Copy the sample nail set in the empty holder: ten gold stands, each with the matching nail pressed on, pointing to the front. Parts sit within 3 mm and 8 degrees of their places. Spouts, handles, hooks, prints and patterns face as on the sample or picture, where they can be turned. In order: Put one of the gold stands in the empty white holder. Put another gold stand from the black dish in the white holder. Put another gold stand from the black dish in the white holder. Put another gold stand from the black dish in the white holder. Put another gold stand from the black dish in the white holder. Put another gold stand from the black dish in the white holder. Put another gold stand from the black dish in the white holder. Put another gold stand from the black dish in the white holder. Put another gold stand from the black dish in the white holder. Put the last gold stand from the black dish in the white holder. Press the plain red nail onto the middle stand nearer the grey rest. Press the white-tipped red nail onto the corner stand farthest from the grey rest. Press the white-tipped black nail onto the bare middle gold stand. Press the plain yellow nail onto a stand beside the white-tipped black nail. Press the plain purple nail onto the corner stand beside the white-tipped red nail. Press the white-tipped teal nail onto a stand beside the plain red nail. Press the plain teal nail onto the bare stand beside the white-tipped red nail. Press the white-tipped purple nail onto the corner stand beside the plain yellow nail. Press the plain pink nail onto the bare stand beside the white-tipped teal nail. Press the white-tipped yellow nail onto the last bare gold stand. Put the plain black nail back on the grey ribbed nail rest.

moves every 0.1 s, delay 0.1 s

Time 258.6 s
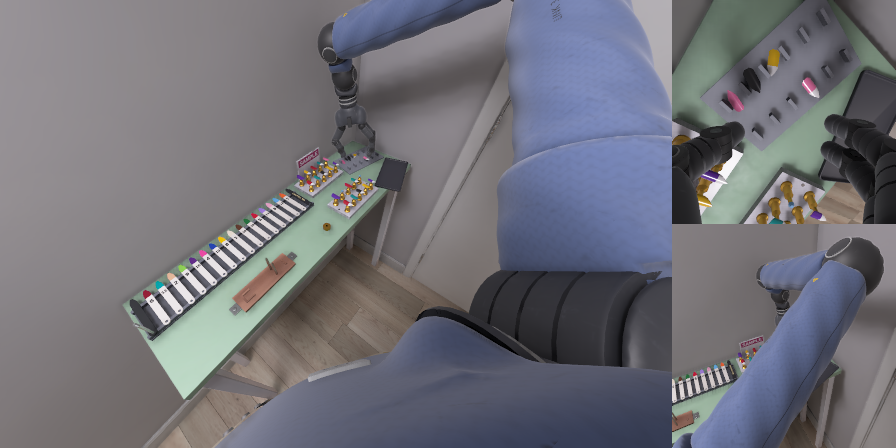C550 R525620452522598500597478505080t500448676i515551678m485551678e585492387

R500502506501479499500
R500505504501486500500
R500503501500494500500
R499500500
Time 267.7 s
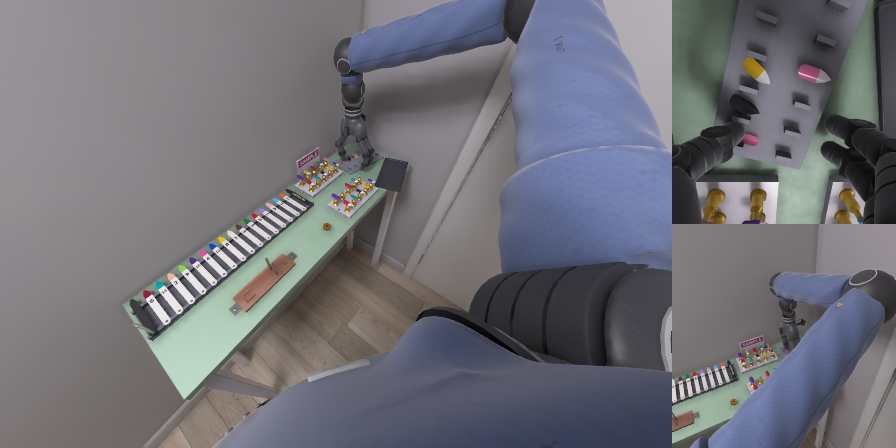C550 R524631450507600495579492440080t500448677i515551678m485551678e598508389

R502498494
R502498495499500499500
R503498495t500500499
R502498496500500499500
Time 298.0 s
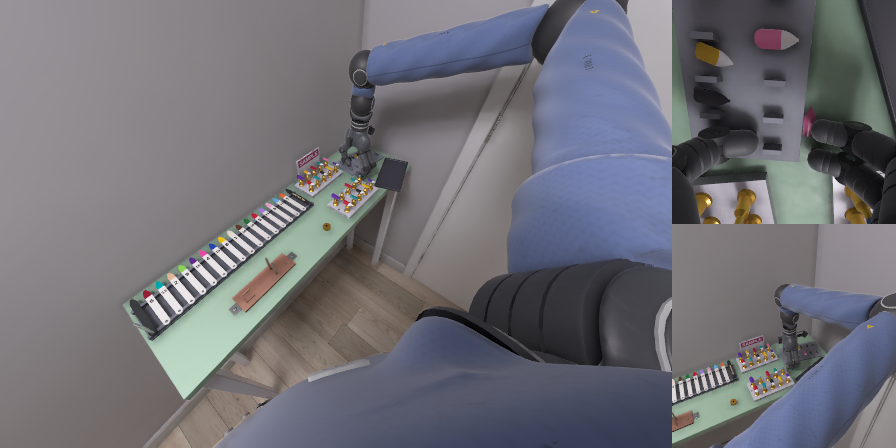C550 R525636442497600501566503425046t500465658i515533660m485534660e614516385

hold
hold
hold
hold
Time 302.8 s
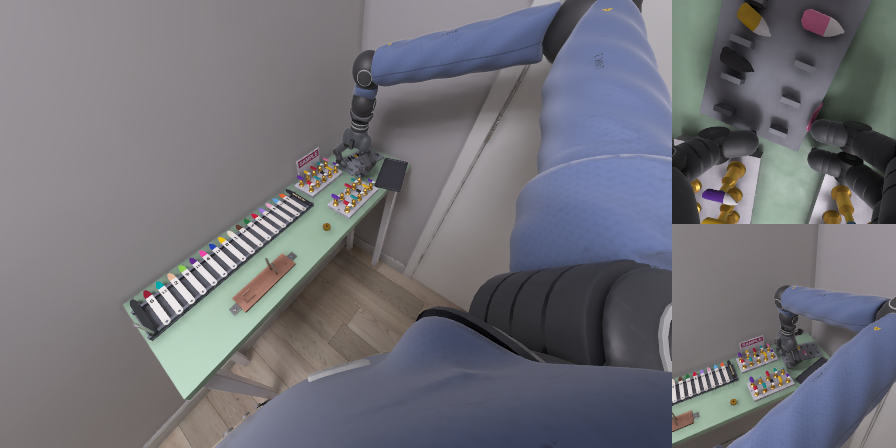C550 R521635441491600504585510449046t500465658i515533660m485534660e617515383

R498499500
hold
hold
R500495498
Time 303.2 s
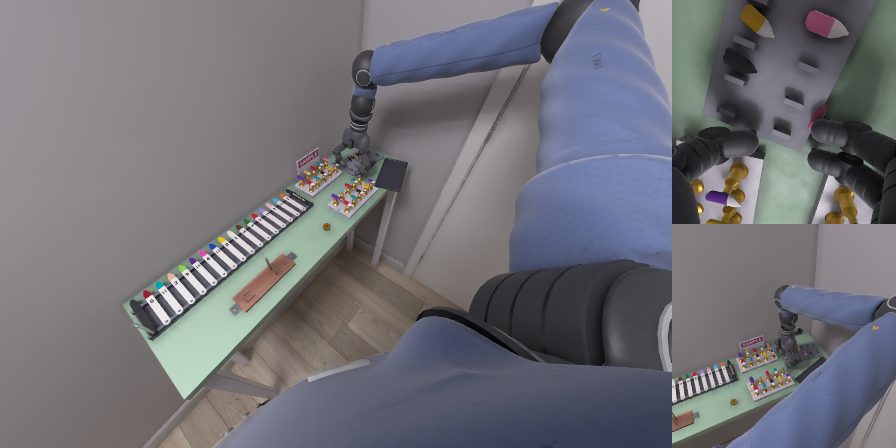C550 R521635441491600504585510449046t500465658i515533660m485534660e617515383

R501491498499501500500
R505488500497509496500
R509487501495517492500
R505490501496513494500
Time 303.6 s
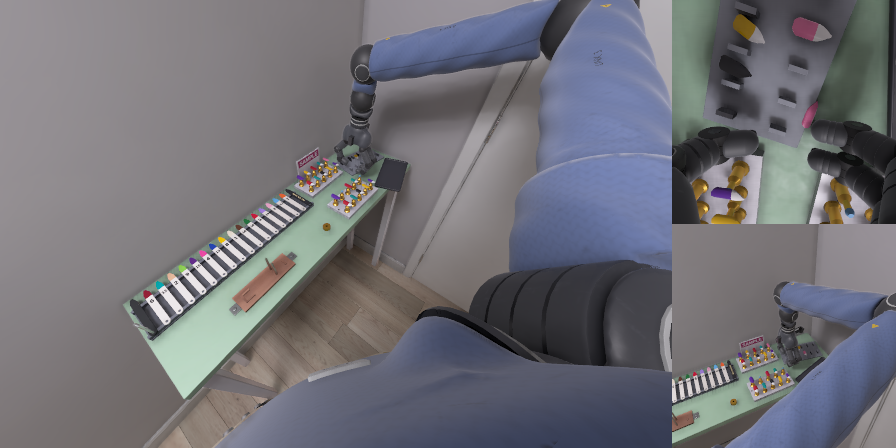C550 R523631441496600500578503438046t500465658i515533660m485534660e614513384

R502495499498505497500
hold
hold
R499490499t500497503i500505506m500505505e499495499
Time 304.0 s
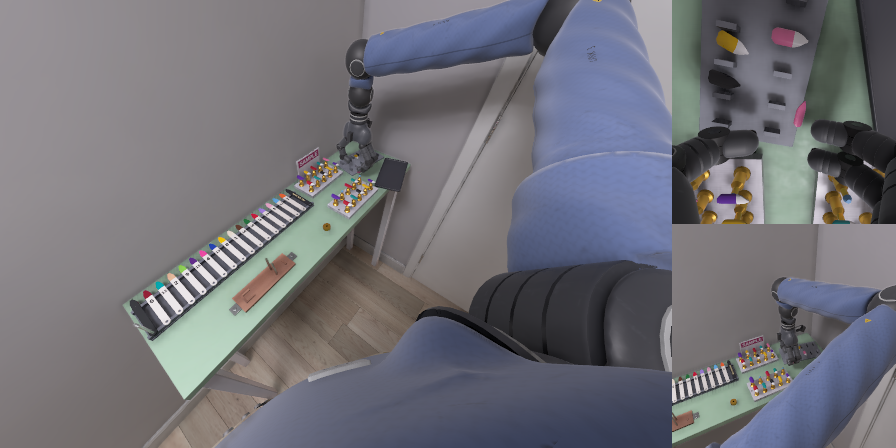C550 R524630441499600499575500434046t500465658i515533660m485534660e612512385

R501480498t500493512i500509516m500509516e500490497
R508473493498502497500t500485517i500516517m500515516
R517473488494504493500m500511511
R522481484490506489500m500507504e478477502
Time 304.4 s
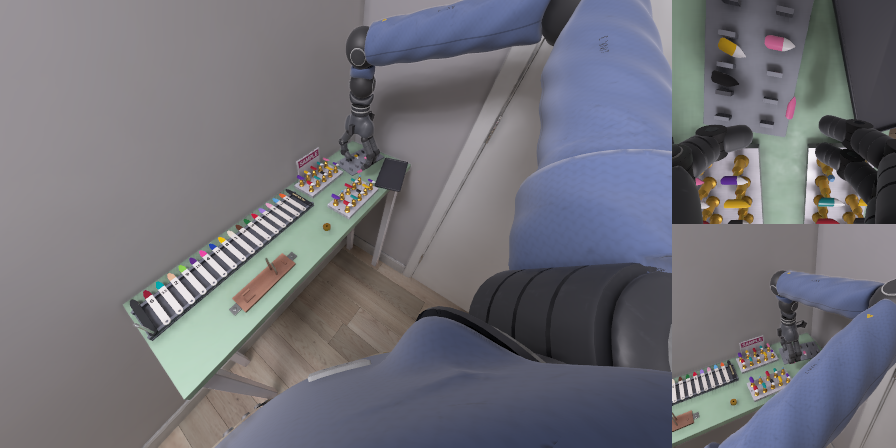C550 R528621439503600495573494432074t500452674i515549677m485548677e612506383

R524492484488507487500t500495502e464470504
R516502489489507488500t500499500m500501501e460478507
R508507494492505491500t500499499e467493509
R504506497496503495500e478501508
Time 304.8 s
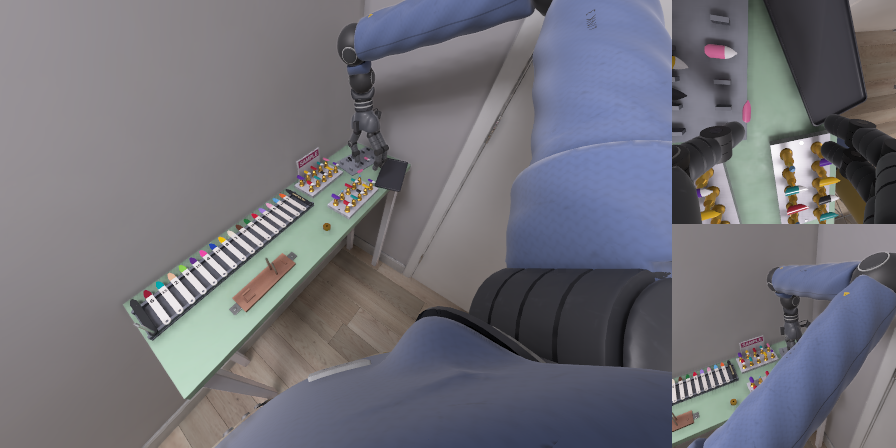C550 R537621434518596478564472428080t500448676i515550678m485551678e599497385

hold
hold
Rt500500501
R499499499
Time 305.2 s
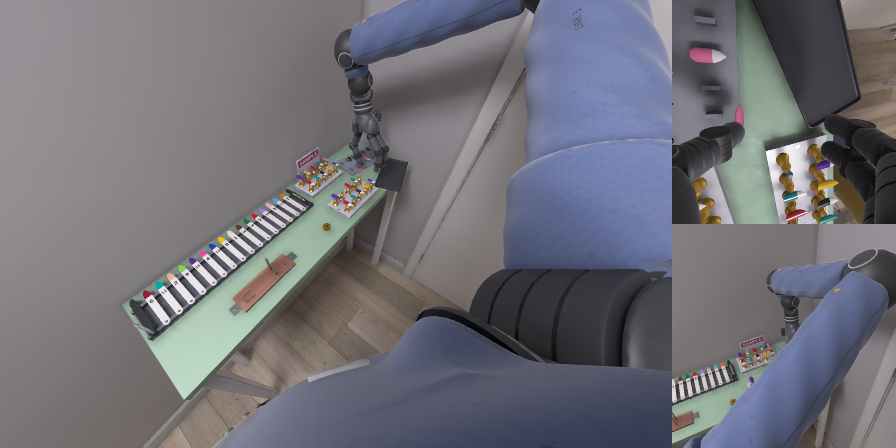C550 R537622433519596478563471428080t500448676i515550678m485551678e597497385

R499503499
R500508499
R500510499500499499500
R500508499
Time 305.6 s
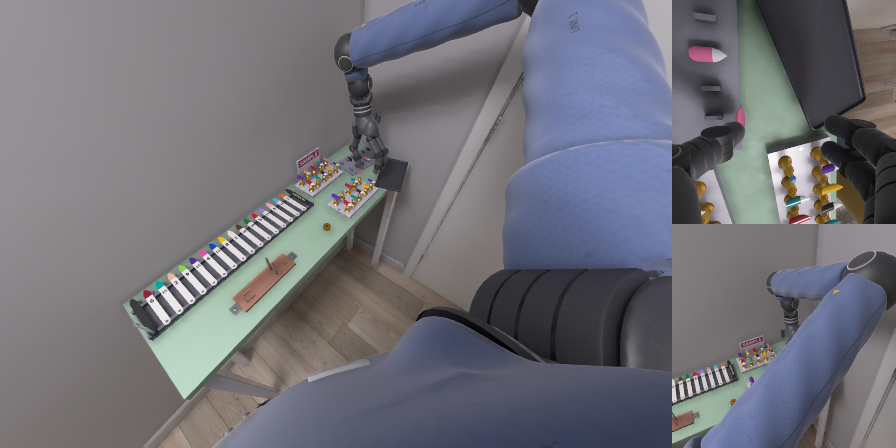C550 R537626434520596478563470428080t500448677i515550678m485551678e596498386

R499505498500500500500
R500503498
hold
hold
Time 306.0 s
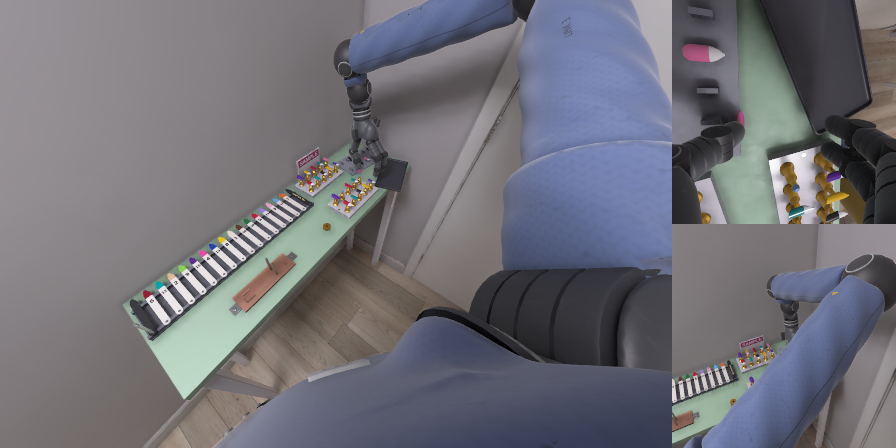C550 R537627434519596478563471428080t500448677i515550678m485551678e596500387

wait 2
R499499499
hold
R499500498
hold
R500500499
hold
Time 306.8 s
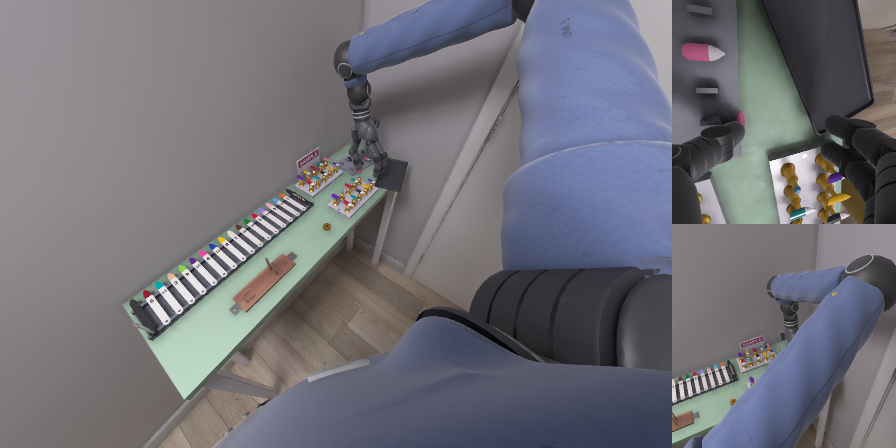C550 R537628433519596478563471428080t500448677i515550678m485551678e596500387

hold
R499499498
R499500498
R500498499
